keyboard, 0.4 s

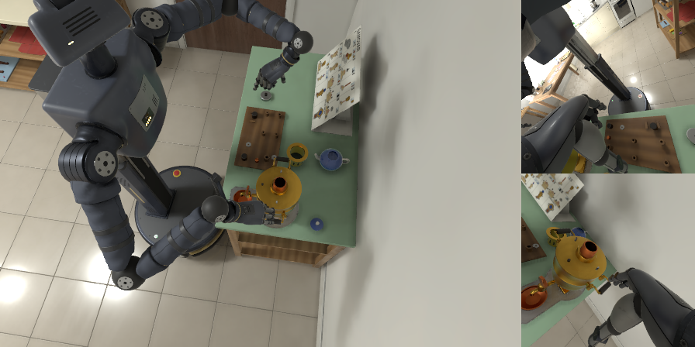R -13 1031 303, 0 100 0, 97 0 24, 96, tips 15 -12 123, 21 106 124, 4 106 125, -13 107 122, -28 104 102. L 47 1008 822, 0 100 1, 95 0 31, 70, tips 15 12 123, 15 -104 124, 6 -43 79, -11 -40 71, -22 -38 65. Base. Camera 1313, 1 92 40, 100 -1 0

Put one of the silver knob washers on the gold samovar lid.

R> s1 L> f1 x3 thumb 1 -6 1 index 0 2 1 middle 1 0 -4 ring 1 0 -4 little 0 0 -1
